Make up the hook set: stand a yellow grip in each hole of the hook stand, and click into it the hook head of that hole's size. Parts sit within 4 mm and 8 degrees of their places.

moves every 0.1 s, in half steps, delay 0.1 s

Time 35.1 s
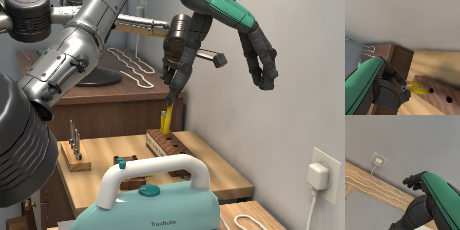C518 R518542426499600500598501522096t515488623i521606624m504606625r487607622l472604602e460540359 L502590564470595513469503405002t516466624i516442625m507456568r490459560l478460555e422536535

L502502498
L500506498500500498500
L498512500
L498518502
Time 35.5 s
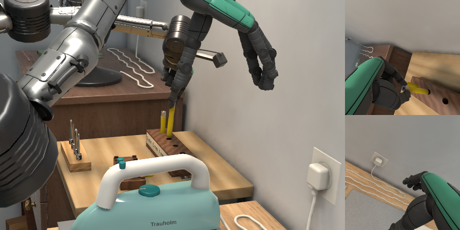C518 R517542426499600500598501522096t515488623i521606624m504606625r487607622l472604602e460541359 L503591563473596512469503405002t516466624i516442625m507456568r490459560l478460555e422536535

L498514502
hold
hold
hold
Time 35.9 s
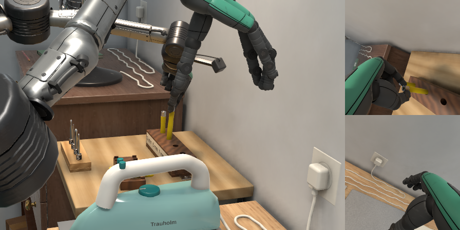C518 R517542426499600500598501522096t515488623i521606624m504606625r487607622l472604602e460541359 L503593564473596512469503405002t516466624i516442625m507456568r490459560l478460555e422537536

hold
L494516501
L490532501
L492538501
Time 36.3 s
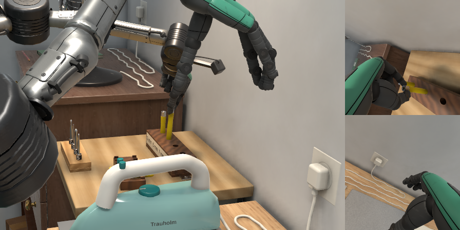C518 R517542426499600500598501522096t515488623i521606624m504606625r487607622l472604602e460540359 L502595564473596512469503405002t516466624i516442625m507456568r490459560l478460555e422537536

L498530500
L500516500
Lt499497499
hold
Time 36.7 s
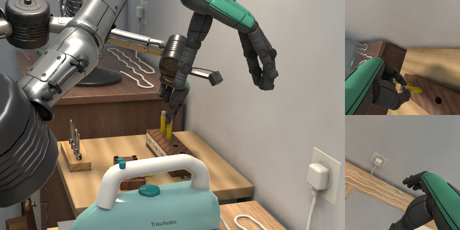C518 R518542426499600500598501522096t515488623i521606624m504606625r487607622l472604602e460541359 L501601564473596512468503405002t515466624i516442625m507456568r490459560l478460555e421540537

hold
hold
L500502500i500503500
Lt500499500i500501500
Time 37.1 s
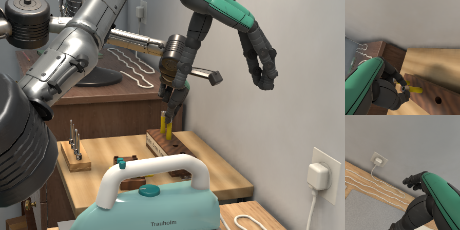C518 R517542426499600500598501522096t515488623i521606624m504606625r487607622l472604602e460540359 L501601564473596512468503405002t514466624i516442625m507456568r490459560l478460555e421540537

L500502500t500501500i500499500
L498496500t500502500
L496472496t501502500i500498500
L495450486498496500500t500503500i499497500
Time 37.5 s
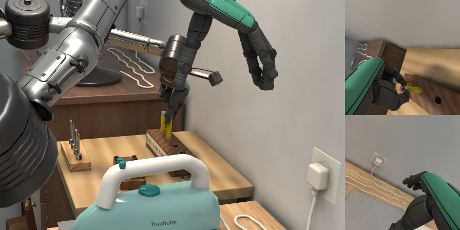C518 R518542426499600500598501522096t515488623i521606624m504606625r487607622l472604602e460541359 L501599564473596512469503405005t514468624i516441625m507456568r490459560l478460555e421539538

L486470457498484496500i499496500e498478496
L476508430499470492500t500502500m500500502r500500502l500500502e501488494
L471532415497464490500i500497500m500499503r500502503
L471540411497462490500t501501500m499499503r500502503
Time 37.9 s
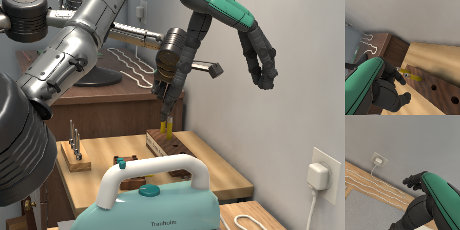C518 R517542426499600500598501522096t515488623i521606624m504606625r487607622l472604602e460540359 L498597553476597508483503402009t514470624i515437625m507456569r490459561l478460556e421536537

L469542411497462490500m499500502r500501503l500500502
L469542413497464490500m500500502
L474534424497468492500m500500502
L479528438497474494500m500500502r500499501l501501502e509508489
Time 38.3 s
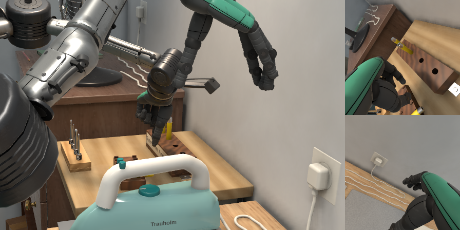C518 R517542426499600500598501522096t515488623i521606624m504606625r487607622l472604602e460540359 L492606535483599500509502400010t515471624i516435625m506455571r490460565l478460558e422540536

L485518461498482496500
L492510477498490498500
L495506490m500501501
hold
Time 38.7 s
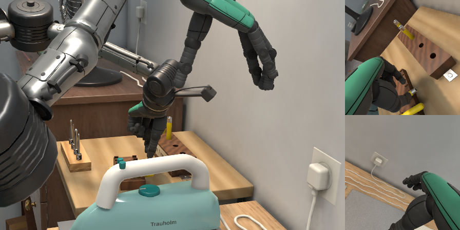C518 R517542426499600500598501522096t515488623i521606624m504606625r487607622l472604602e460540359 L489609527487599498521500402010t515471624i516435625m506456573r490460566l479461560e424541534

Lm500501501
hold
hold
hold
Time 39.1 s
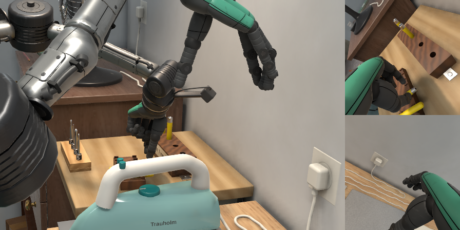C518 R517542426499600500598501522096t515488623i521606624m504606625r487607622l472604602e460540359 L489610527486599497520500402010t515471624i516435625m506457574r490460566l479461560e424541534

hold
hold
L500522500
L500542500500500498500
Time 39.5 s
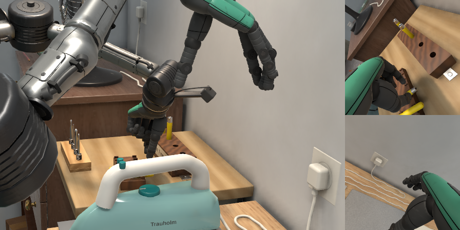C518 R517542426499600500598501522096t515488623i521606624m504606625r487607622l472604602e460540359 L489610527486599497520500402010t515471624i516435625m506457574r490460566l479461560e424541534

L500544500
L500530502
L500516502
hold
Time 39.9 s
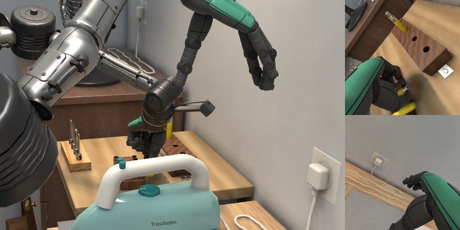C518 R518542426499600500598501522096t515488623i521606624m504606625r487607622l472604602e460540359 L489618527487599497520500402010t515471624i516435625m506457574r490460566l479461560e425545534

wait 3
Lt500499500i500501500
Lt500497500i500504500
hold
Lt500497500i500504500
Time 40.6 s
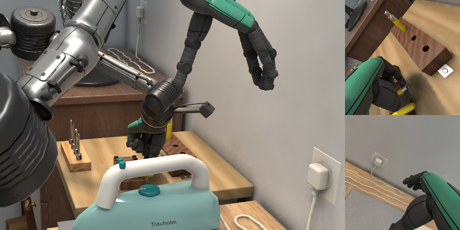C518 R517542426499600500598501522096t515488623i521606624m504606625r487607622l472604602e460540359 L489618527487599497520500402006t515469624i516438625m506457574r490460566l479461560e425546534

Lt499497500i500504500
Li500504500
Lt500497500i501504500
Lt501500500i500501500
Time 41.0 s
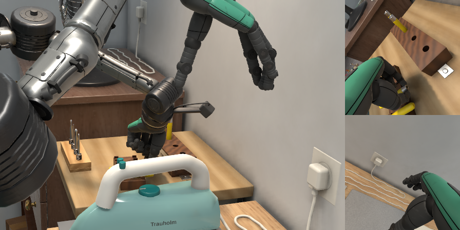C518 R517542426499600500598501522096t515488623i521606624m504606625r487607622l472604602e460540359 L489618527487599497520500402003t515467624i516441626m506457574r490460566l479461560e425546534

L500494500m500500499r500500499l500500499
L500470500
L500442498t500498500i500502500m500500498l500500498
L500418498e492460503
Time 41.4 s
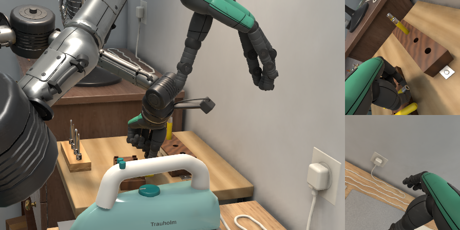C518 R518542426499600500598501522096t515488623i521606624m504606625r487607622l472604602e460540359 L489612527487599497520500402003t515467624i516441626m506457573r490460565l479461559e424543535

L498408500r500500499e488452503
L498416500t500497499i501503499e490446495
L500430500e493456493
L500452500i500502499e497472494
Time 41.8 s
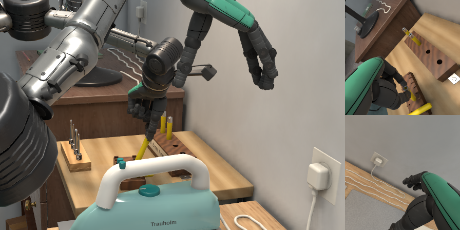C518 R517542426499600500598501522096t515488623i521606624m504606625r487607622l472604602e460540359 L489597527488599497520500402002t515467624i516442626m506457572r490460564l479461558e422535535

L500472500
L500486500
hold
hold
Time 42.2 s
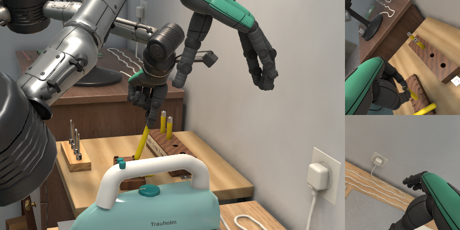C518 R517542426499600500598501522096t515488623i521606624m504606625r487607622l472604602e460540359 L489591527487599497521500402002t515466624i516442626m506457572r490460564l479461558e422531534

hold
L505496510501508492500t500495499i501505499m500500499r500500499
L512494521499516484500m500500498r500499498l500499498
L515492531500524478500i501506498m500500497r500500497
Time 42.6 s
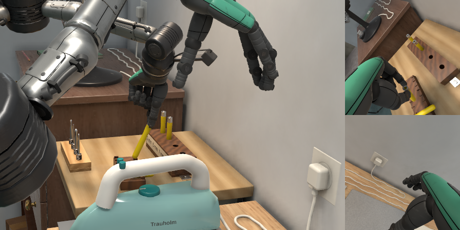C518 R518542426499600500598501522096t515488623i521606624m504606625r487607622l472604602e460540359 L490591529491600498517500401002t515466624i516442626m506457572r490460564l479461558e421531535

L517492536500526476500m500500497r499500498l500499498
L519492538500528474500t500495499r499499498
L519492538500528474500
L517494536500528474500
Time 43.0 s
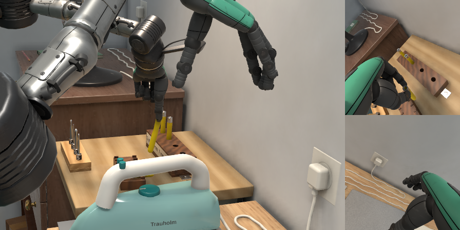C518 R517542426499600500598501522096t515488623i521606624m504606625r487607622l472604602e460540359 L495590536508600498497498400002t515467624i516443625m506456569r490459561l478460555e413530543

L515494535500528474500
L515496533500528474500
L515496533500526474500
L519498538500520480500e464512521
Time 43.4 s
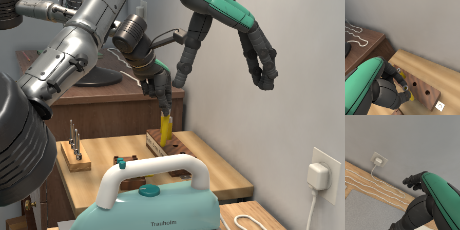C518 R517542426499600500598501522096t515488623i521606624m504606625r487607622l472604602e460540359 L500588544527596494474501403002t515467624i516443625m506457569r490458561l478460555e400534553

L525498542499512488500e483502509
L523502538e500504502
L518502530e504504498
L509502515
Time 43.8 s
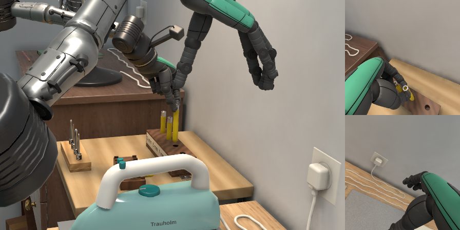C518 R518542426499600500598501522096t515488623i521606624m504606625r487607622l472604602e460540359 L505589552532595491469502405002t515467624i516443625m506457569r490458561l478460555e398535554

L502500504i500504499m500500499r500500499l501500499
hold
hold
L500506502498500500500
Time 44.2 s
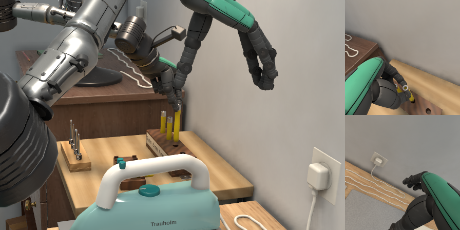C518 R517542426499600500598501522096t515488623i521606624m504606625r487607622l472604602e460540359 L505589552532594492469502405002t515466624i516442626m506456568r490459560l479460554e399535554

L502512502494500501500
L500518502
L500520500
L500514500
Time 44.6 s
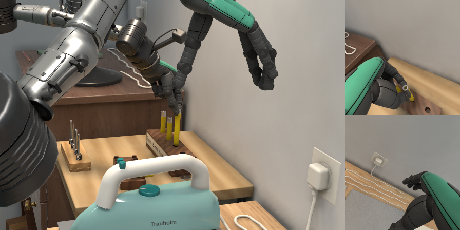C518 R517542426499600500598501522096t515488623i521606624m504606625r487607622l472604602e460540359 L505592553531594489469499405002t515466624i516442626m506456568r490459560l479460554e399536554

hold
hold
L498500500
L498502500
L496516500498500500500
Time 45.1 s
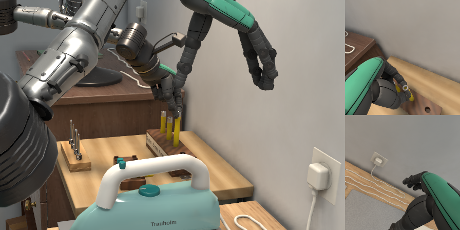C518 R517542426499600500598501522096t515488623i521606624m504606625r487607622l472604602e460540359 L505594553531594489469499405002t515466624i516442626m506456568r490459560l479460554e399537554

L494530501
L496534502
L498530500
L500518500
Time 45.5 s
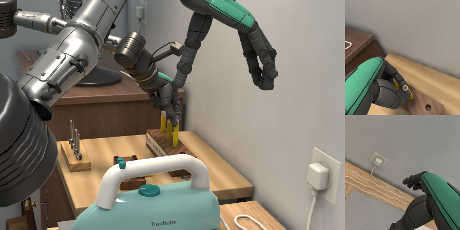C518 R517542426499600500598501522096t515488623i521606624m504606625r487607622l472604602e460540359 L504600553531594488469498405002t515466624i516442626m506456568r490459560l479460554e399539554

hold
hold
hold
hold
L498500500t501496499i501503499
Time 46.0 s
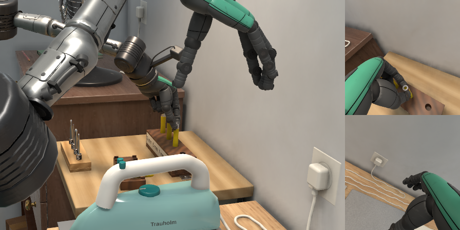C518 R517542426499600500598501522096t515488623i521606624m504606625r487607622l472604602e460540359 L504601553531594488469498405002t515466624i516442626m506456568r490459560l479460554e399539554

L498502500t500499500i500501500
Lt500501500i500499500
L500496498t500502500i500499500
L498470496t500502500i500498500
L491448487500498502500t500502500i499497500e494480499
